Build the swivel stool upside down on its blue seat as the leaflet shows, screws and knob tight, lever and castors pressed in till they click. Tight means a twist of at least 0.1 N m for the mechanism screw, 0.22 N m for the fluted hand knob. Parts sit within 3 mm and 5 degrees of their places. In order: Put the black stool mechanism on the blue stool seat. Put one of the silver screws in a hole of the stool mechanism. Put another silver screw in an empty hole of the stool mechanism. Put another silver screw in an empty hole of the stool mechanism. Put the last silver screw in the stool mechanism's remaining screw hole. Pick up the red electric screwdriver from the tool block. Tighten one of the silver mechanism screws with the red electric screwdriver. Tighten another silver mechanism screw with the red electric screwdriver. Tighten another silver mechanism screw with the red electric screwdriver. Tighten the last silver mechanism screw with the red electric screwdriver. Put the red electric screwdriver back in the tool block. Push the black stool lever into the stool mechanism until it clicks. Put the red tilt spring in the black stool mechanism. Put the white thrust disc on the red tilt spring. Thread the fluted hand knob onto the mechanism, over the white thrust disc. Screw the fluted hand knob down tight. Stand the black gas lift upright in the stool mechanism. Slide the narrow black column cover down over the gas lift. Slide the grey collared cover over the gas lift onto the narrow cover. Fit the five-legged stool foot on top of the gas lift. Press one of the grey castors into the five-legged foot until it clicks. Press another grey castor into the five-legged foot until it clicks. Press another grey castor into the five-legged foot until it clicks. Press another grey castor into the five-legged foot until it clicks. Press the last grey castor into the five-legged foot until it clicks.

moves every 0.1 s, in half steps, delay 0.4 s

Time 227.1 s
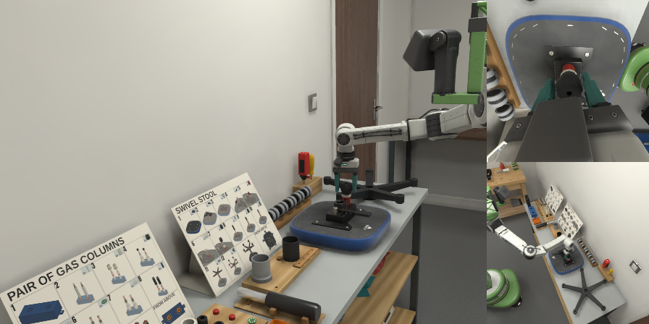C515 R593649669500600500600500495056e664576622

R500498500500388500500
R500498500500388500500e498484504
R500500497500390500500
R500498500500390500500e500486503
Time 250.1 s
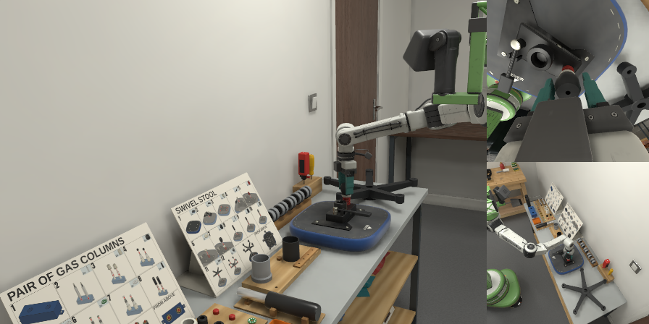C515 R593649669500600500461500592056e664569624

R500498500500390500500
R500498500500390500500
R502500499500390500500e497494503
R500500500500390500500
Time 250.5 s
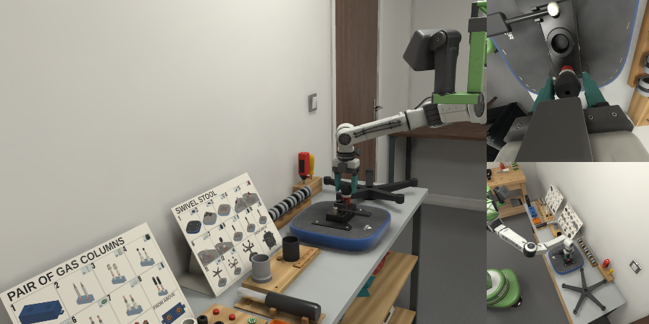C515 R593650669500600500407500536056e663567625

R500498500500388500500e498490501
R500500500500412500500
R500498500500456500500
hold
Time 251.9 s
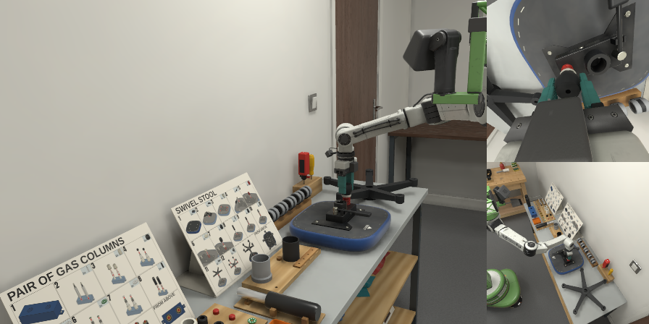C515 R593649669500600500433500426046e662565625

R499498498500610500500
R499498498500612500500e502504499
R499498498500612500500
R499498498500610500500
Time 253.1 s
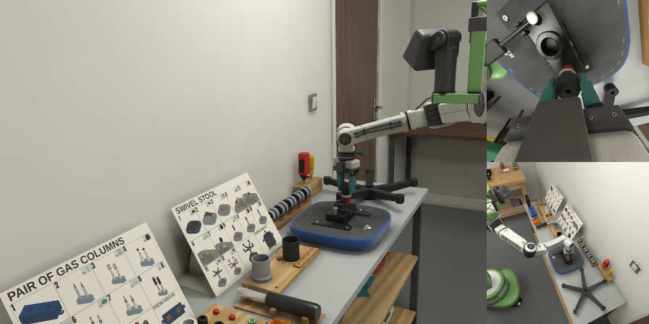C515 R594650669500600500455500589045e664569624

R496498501500610500500
R496498501500610500500e496510498
R496498501500612500500
R497498503500612500500
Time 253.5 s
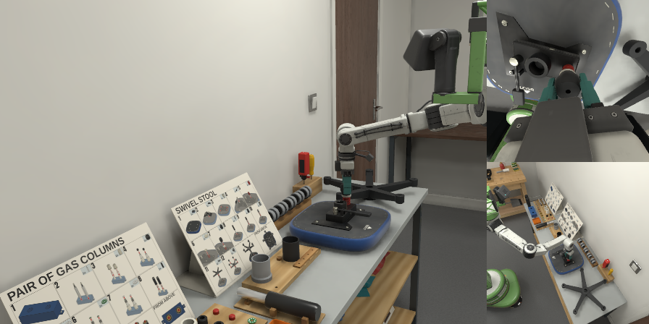C515 R594650669500600500533500594045e665571624

R497498503500612500500e493514498
R497498503499612498500
R497498503499610498500e493512495
R498496504500586500500
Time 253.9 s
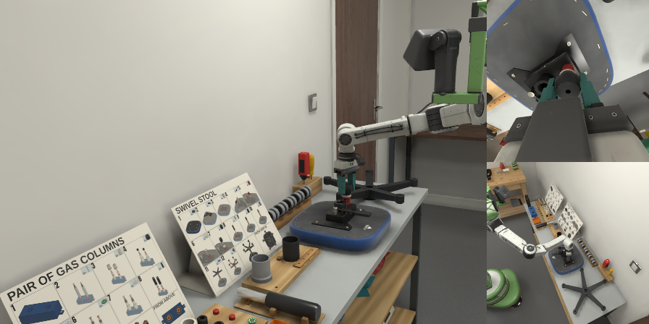C515 R593650668500600500591500541045e665574623

R498496504500544500500
hold
R500496503500502500500
hold
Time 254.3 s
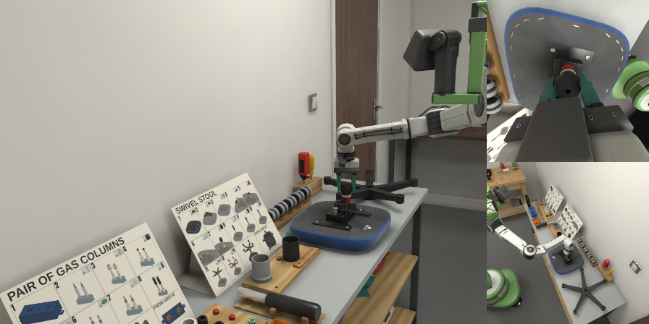C515 R593650668500600500591500459045e665577622

hold
R500496503500516500500
R500496503500534500500
R500496503500542500500e497500500
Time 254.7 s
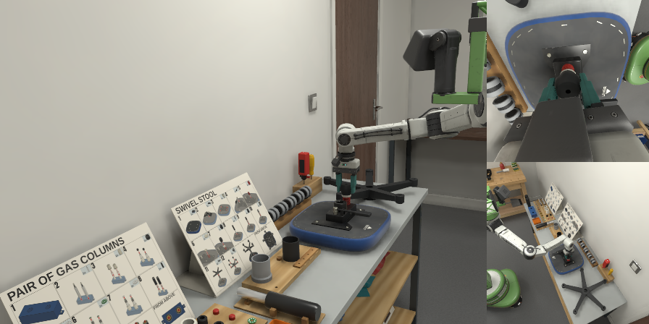C515 R593650668500600500589500454045e665578622

R500496503500542500500
R500496503500542500500
R500496503500542500500
R500496503500542500500
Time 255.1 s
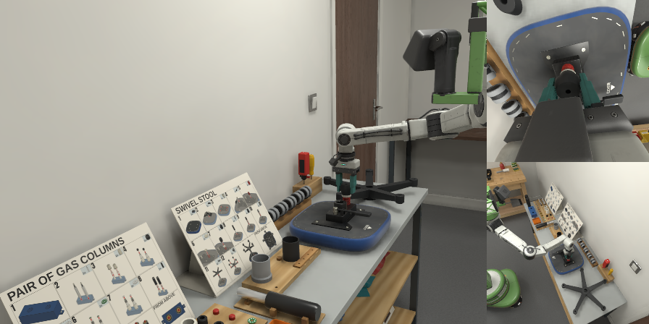C515 R593650668500600500578500438045e665578622

R500496503500540500500e496502501
R501496502500528500500
hold
hold
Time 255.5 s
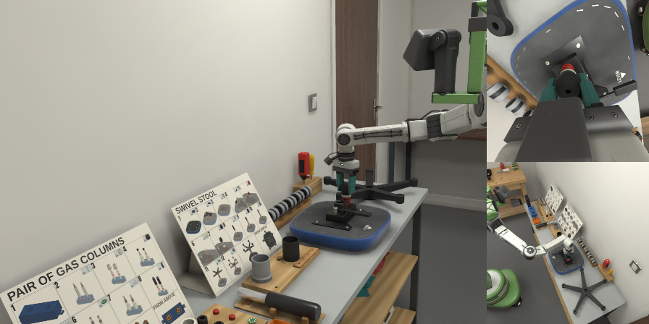C515 R593650668500600500554500416045e664580621

hold
hold
R501496502500504500515
hold
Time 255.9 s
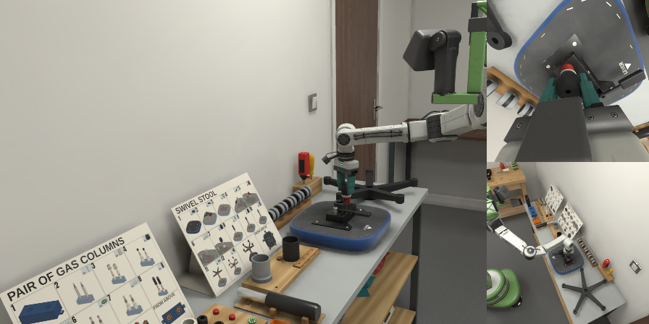C515 R593650668500600500548500412045e664580621

hold
hold
hold
hold
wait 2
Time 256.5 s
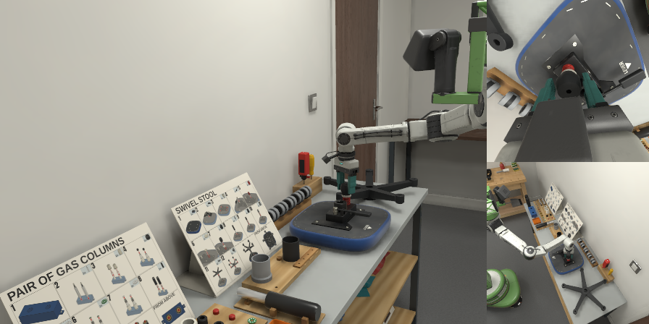C515 R593649669500600500547500411060e665580621

R500496500
R500482500e497480500
R500464500e497462500
R500452500e497450500
R499456498e497454500
R499464498e498464501
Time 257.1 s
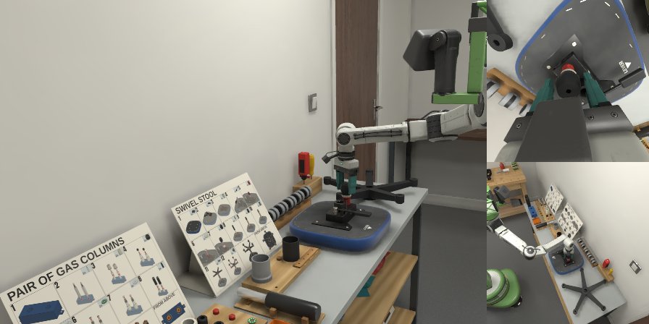C515 R593648669500600500546500411060e664579621

R500480500e498480501
hold
hold
hold
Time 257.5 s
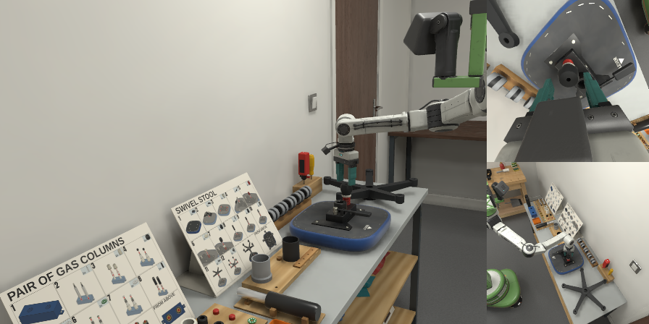C515 R593639669500600500546500411060e664569621

hold
R502464499
R498434494500494500508
R488434476500468500500
R476458454499438498500e507470508
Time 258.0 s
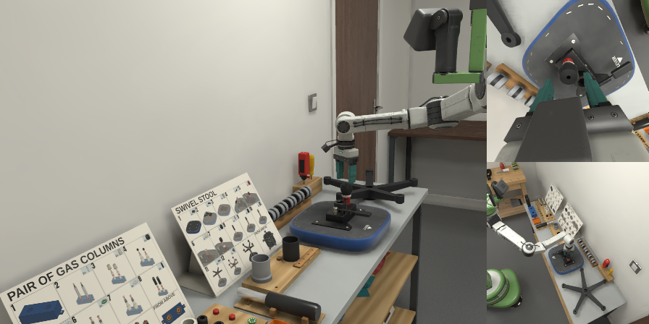C515 R593638669500600500546500411060e664568621

R468478438499416498500e500478506
R464494431500406500500e495488504
R461502428500402500500e491494502
R463502429500402500500e484492503
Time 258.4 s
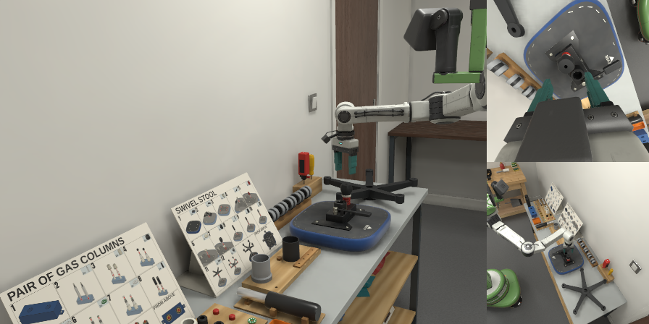C515 R590627664500600500565500424068e666563623

R461500428497402500500e483490502
R462502425497402500500e480490501
R462502422499404498500e470488502
R464504418500404497500e466492500
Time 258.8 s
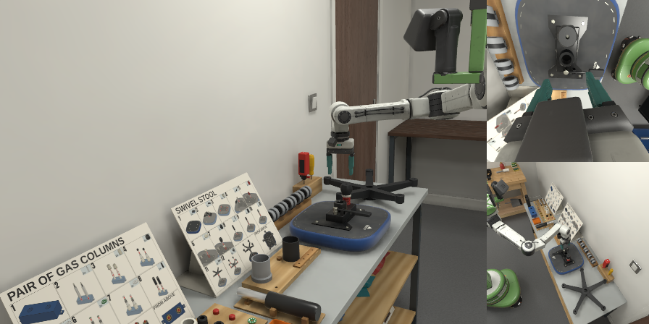C515 R582626649500600501599500484068e665561624

R463506411499402496500e457490500
R462508404498404494500e448490498
R461508399498406491500e439490494
R462508398499410490500e431488491
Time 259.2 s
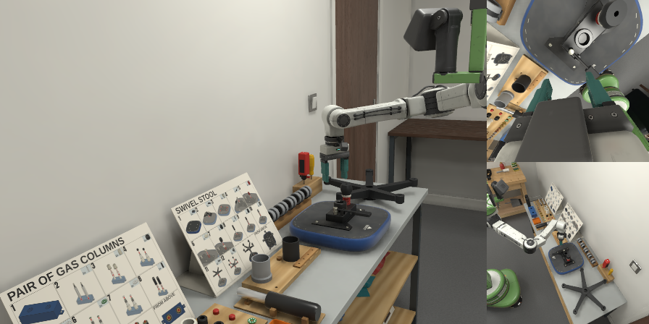C515 R573627631502600500580498560068e659558624

R464510397499412490500e427490486
R464510397499412490500e423490482
R464510397499412490500
R461510396499412490500
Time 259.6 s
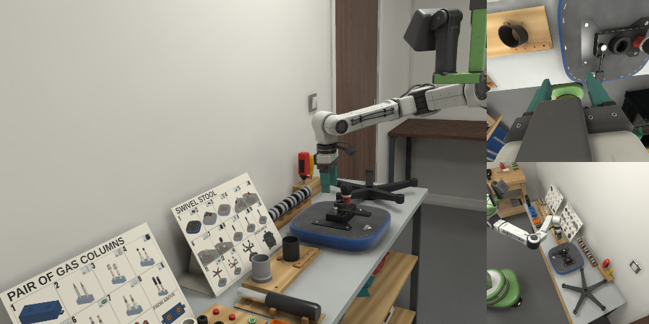C515 R566629612507600502531496595068e646556623

R462512398499412490500
R462514398502412490500e414494458
R465520398506414492500e414492453
R466526400510416497500e417496447
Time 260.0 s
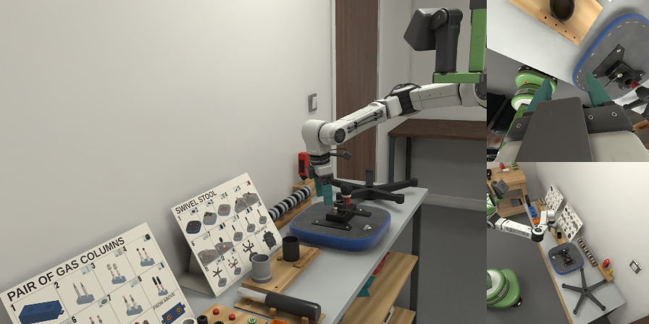C515 R557631587511599509460497591068e629555618

R468532401513416500500e421500442
R469536403517416501500
R469538403518418503500
R468538401518418503500
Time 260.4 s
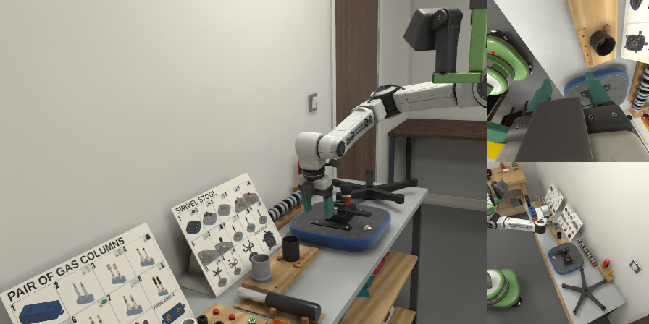C515 R550635569509598519417497556068e611554608

R468540401518418503500
R468540401517418504500e442506421
R468540398517418504500e447506417
R467538397517418504500e452504417
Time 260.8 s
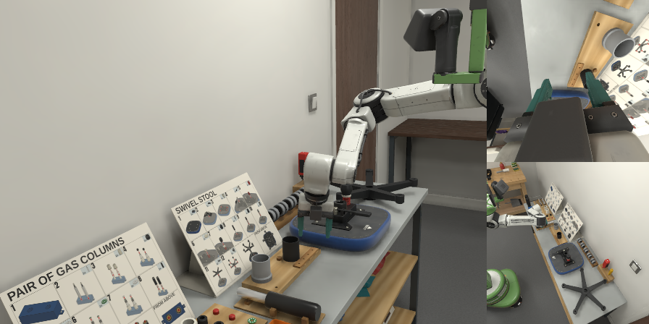C515 R543643548492594532400493498068e595556593

R468540396518418503500e461512418
R470536401515424503500e479530436
R482522436510452502500e495532467
hold
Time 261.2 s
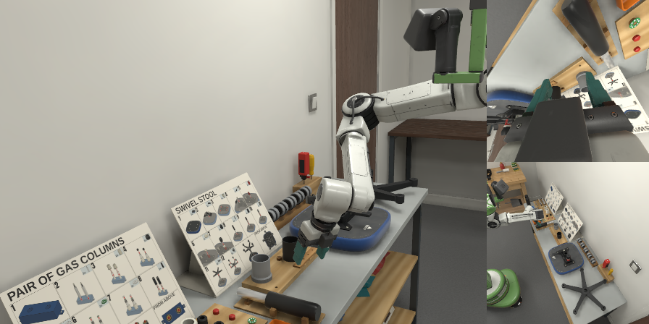C515 R536652527470590533420495440068e584557576

R497500500498498501500
R500500500498500501500
hold
R501498502
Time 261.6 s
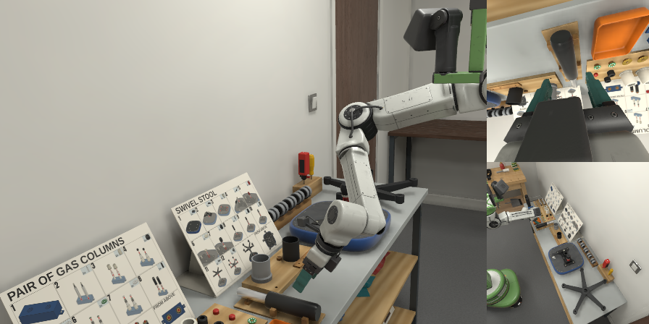C515 R532657513458587527447501415068e581562567

R491516508500500500500
R473548515500498500500e514542498
R464570520500496500500e523566496
R464574523500496500500e523564493
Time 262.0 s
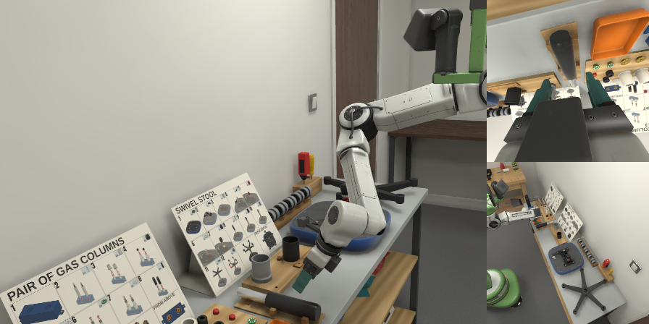C515 R532657513458587526447500415068e581562567

R470562520e523558493
R478546514e520548493
R484534512
R484532509
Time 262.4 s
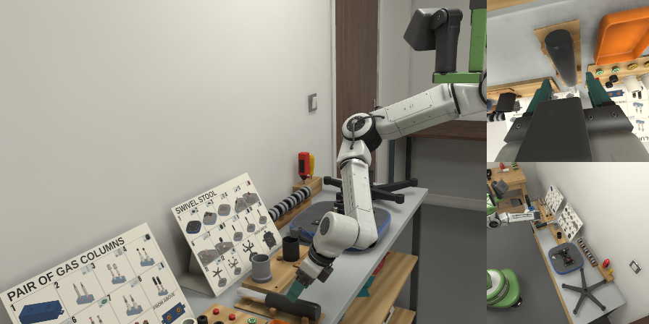C515 R525669517458587526449500414068e584573566

R488524508
R494512502
hold
hold
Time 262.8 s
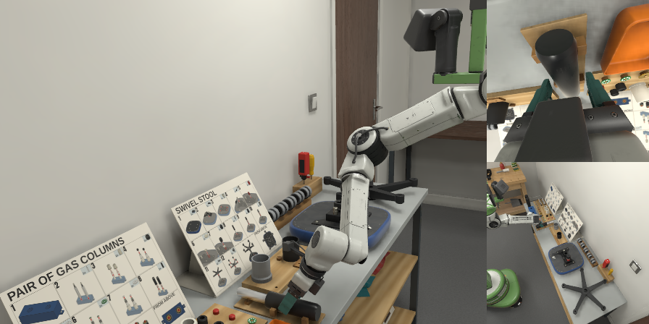C515 R521678520457587526449500414068e587580563

R501498502500498500460
R501498502500498500460
R500500500500500500460
hold
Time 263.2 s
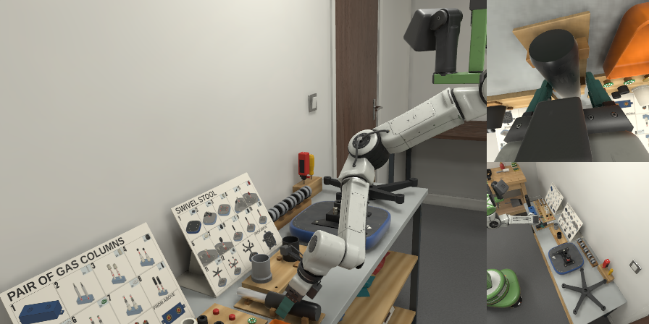C515 R520680520457587526449500414068e587581562

R500500500500500500460
R500498500500500500460
R500498500500500500460
R500498500500500500490
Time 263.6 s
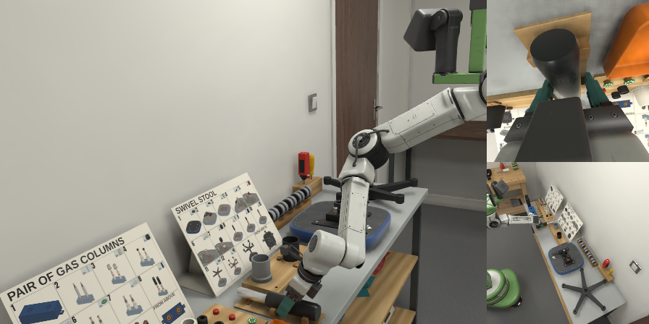C515 R520680520457587526449500414050e587581562

R500498500500500500490
R500498500500500500490
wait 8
R501496502
hold
hold
hold
R502478499
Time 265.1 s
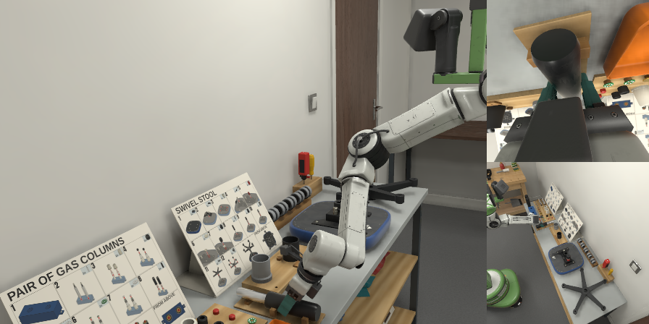C515 R520680520457587526449500414048e587581563

R501456502
R497426508
R496402517
R493388522e492430549
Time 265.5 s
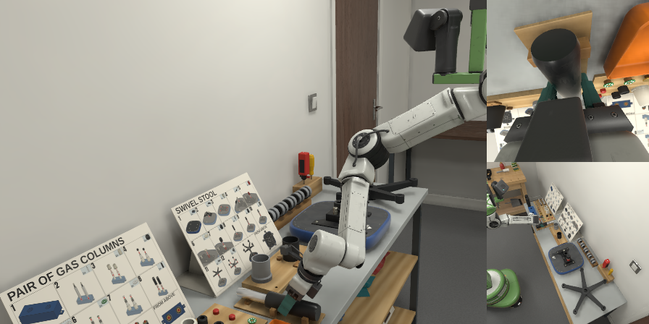C515 R521679520458587525449501414048e587581563

R494388526498504504500e496430551
R496398538494514508500e507444554
R501410550490522513500e520460560
R503432553489528515500
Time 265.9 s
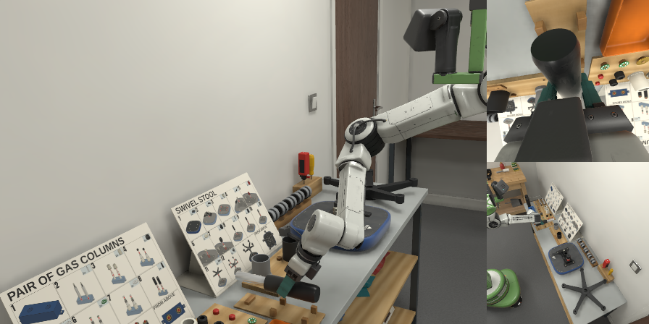C515 R520661523458587525449500414048e586570572

R505452551487532516500
R504466547487534519500
R505472546487532519500
R508476543486532517500
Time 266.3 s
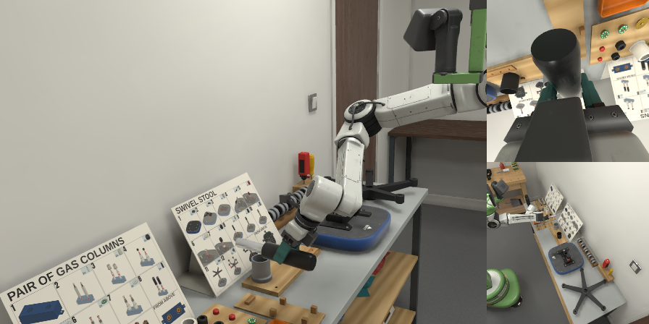C515 R520644533455585526438491422048e590561584

R507476544487532516500
R507476544489532518500
R507476544489532518500
R508476546486532517500
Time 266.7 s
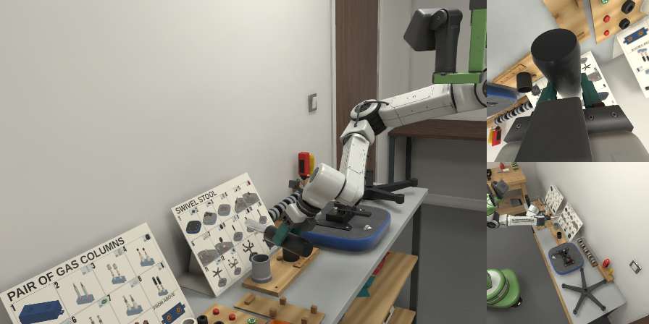C515 R521638544451582529422473444048e597564592

R509478545486532517500
R509478545489532518500e531514521
R507476544489532518500e530512519
R507476544489530518500e531516518
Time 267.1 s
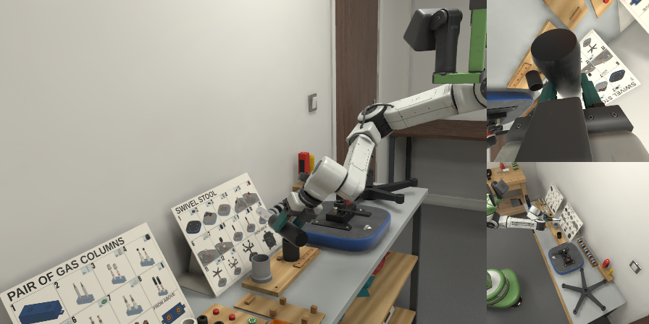C515 R523634552449579533416461464048e604568598

R509478545487532516500e533518517
R509476545487532516500e533518514
R509476545489532518500e532518512
R509476545487532519500e530518511
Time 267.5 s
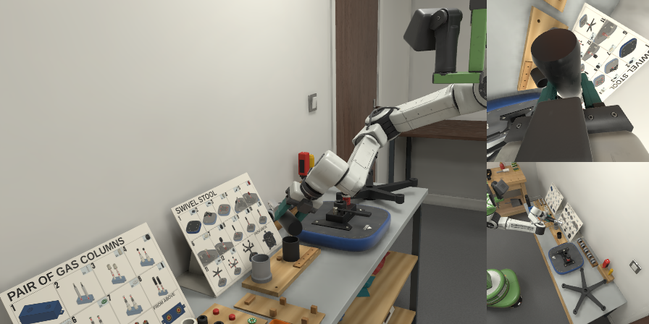C515 R524630562448576538416448488048e611572602

R511478543487532519500
R512478542487530519500
R514480541487530519500
R517480541487530519500
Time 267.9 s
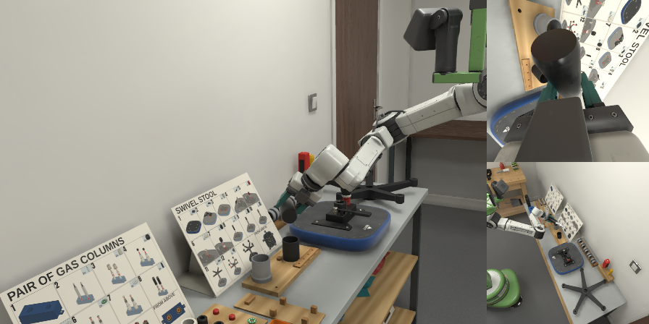C515 R526626571448574543423438514048e618576604

R518480540487530519500
R523480539489530520500
R524482537489530520500
R526482536487530522500e537522503
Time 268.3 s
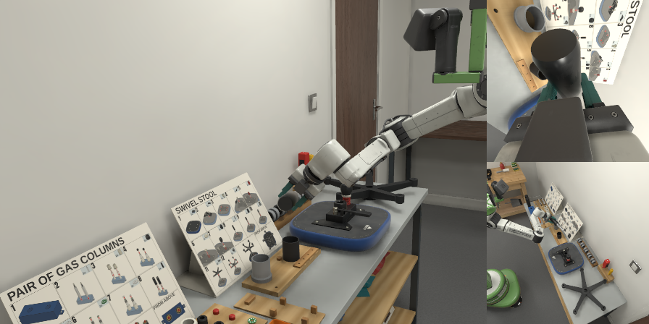C515 R529622581448571548440430539048e625581606

R527482535487528522500
R529484533488528523500
R530484532488528523500
R533486532488528523500
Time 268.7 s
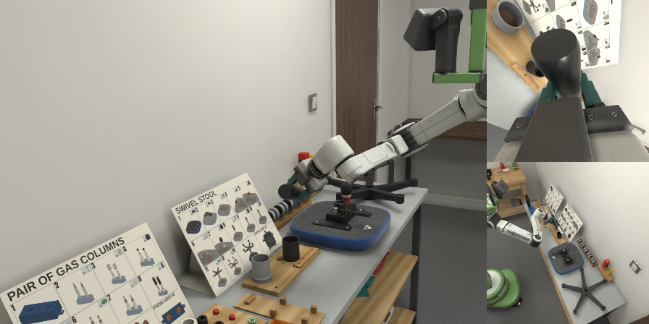C515 R534620589449569551458428555048e633587606

R536484532488526523500
R538486528488526526500
R539486527488526526500e549528487
R541488526488526526500e548528485
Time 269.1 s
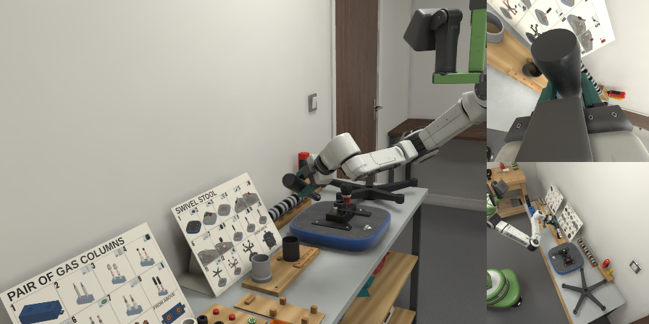C515 R540617596449565556483429568048e642593605

R540488529490526525500e547528481
R542488527488526526500e546532476
R542486527488526526500e546530474
R542488527488526526500e542530472
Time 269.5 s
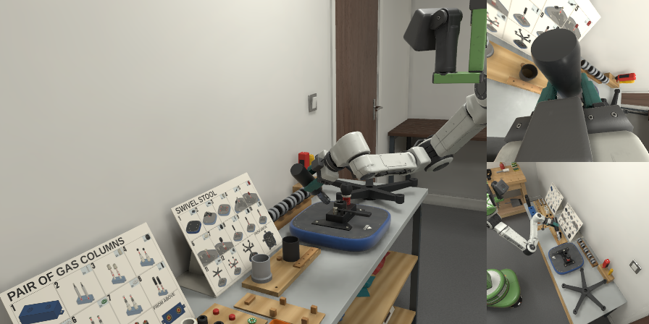C515 R548615602448561559510435576048e653600602

R540488529490526525500e540526470
R540490529488526523500e538526467
R542488527487526525500e537526466
R542488527488526526500e535526464
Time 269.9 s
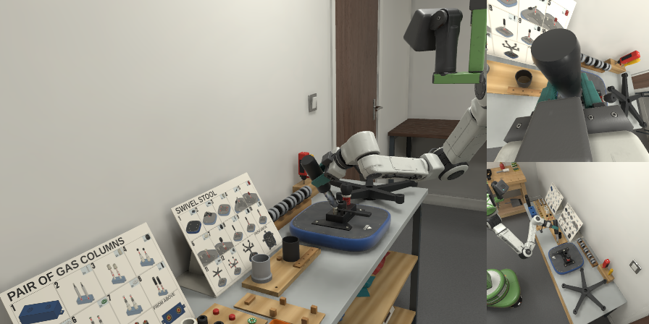C515 R557613608448557564536447577048e663606596

R543486529488526526500e532524464
R542488527488526526500e530522464
R542488527488526526500
R542488527490526525500
